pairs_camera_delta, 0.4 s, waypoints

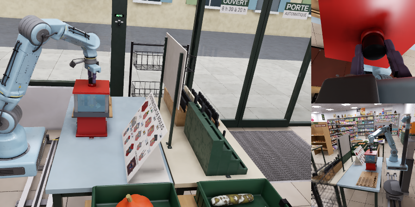R -350 -134 1455, -9 90 42, 64 37 -67, 35. Base. Camera 1625, 9 -90 -42

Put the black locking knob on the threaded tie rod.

position x=+9 y=-2 z=+4 rotation rx=-2.8 ry=+31.3 rz=+14.2 grip=-35 | base forward=+0 left=+0 turn_left=+0.0
